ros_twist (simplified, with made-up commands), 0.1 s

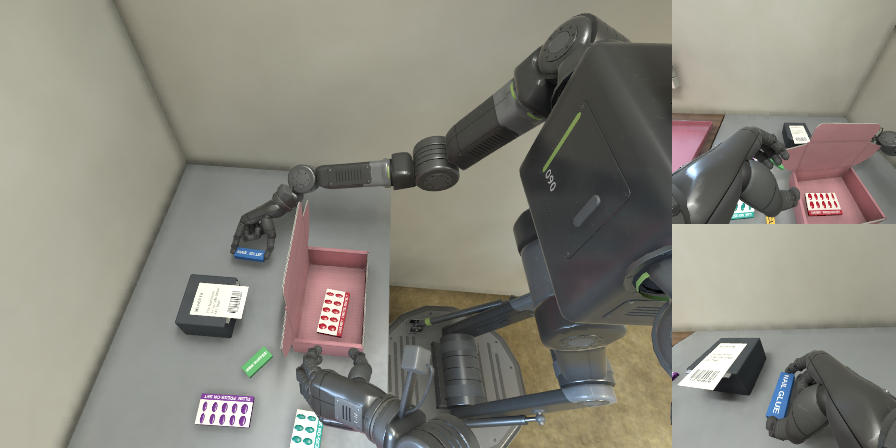R 591 -134 54, 10 70 -71, 99 -13 0, 43, tips 15 13 124, 15 98 126, 6 45 63, -10 42 56, -22 41 51. L 372 169 269, 6 -71 -70, -100 -9 0, 40, tips 15 -19 125, 21 -74 125, 4 -74 125, -12 -75 122, -28 -77 109. Base. Camera 363 346 880, 3 -57 -82, -100 -5 0

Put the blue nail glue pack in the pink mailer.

right_twist: {linear: {x: -0.004, y: -0.001, z: 0.007}, angular: {x: 0.00, y: 0.00, z: 0.00}}
right_gripper: {position: 0.028}
right_thumb: {thumb_x: 0.000, thumb_y: 0.000, thumb_z: 0.000}
right_index: {index_x: 0.000, index_y: 0.000, index_z: 0.000}
right_middle: {middle_x: 0.000, middle_y: 0.000, middle_z: 0.000}
right_ring: {ring_x: 0.000, ring_y: 0.000, ring_z: 0.000}
right_little: {little_x: 0.000, little_y: 0.000, little_z: 0.000}
left_twist: {linear: {x: -0.005, y: -0.002, z: 0.002}, angular: {x: 0.00, y: 0.00, z: 0.00}}
left_gripper: {position: 0.040}
left_thumb: {thumb_x: 0.000, thumb_y: 0.000, thumb_z: 0.000}
left_index: {index_x: 0.000, index_y: 0.000, index_z: 0.000}
left_middle: {middle_x: 0.000, middle_y: 0.000, middle_z: 0.000}
left_ring: {ring_x: 0.000, ring_y: 0.000, ring_z: 0.000}
left_little: {little_x: 0.000, little_y: 0.000, little_z: 0.000}
cmd_vel: {linear: {x: 0.000, y: 0.000}, angular: {z: 0.00}}
